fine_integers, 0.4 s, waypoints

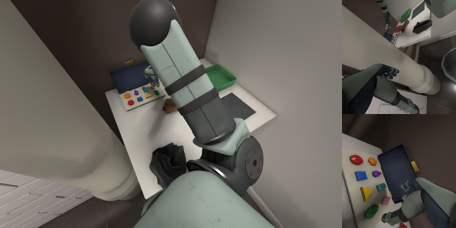R 553 -373 92, 12 -15 -98, 99 8 11, 46, tips 13 -1 104, 13 80 105, 5 37 63, -8 34 56. L 270 329 164, 1 0 -100, -58 82 -1, 81, tips 13 10 103, 18 -89 104, 3 -90 105, -11 -90 102. Base. Head -46 54. Camera 104 -51 552, 41 -42 -81, -72 -70 0
55290,-37301,9161,20062,21621,-351,4620,1262,-50,10428,1268,7983,10532,517,3675,6255,-841,3378,5582,26971,32915,16425,-9502,29891,-85,8060,1262,1032,10331,1773,-8902,10426,338,-8951,10525,-1055,-9012,10209,0,0,0,-7985,9477

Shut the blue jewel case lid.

56786,-36074,13342,14128,22976,-775,4663,1251,-54,10435,1265,8001,10526,518,3677,6292,-843,3371,5604,26971,32901,16430,-9500,29889,-90,8060,1262,1029,10332,1773,-8900,10427,338,-8949,10526,-1055,-9013,10209,-18,-6,0,-7981,9478
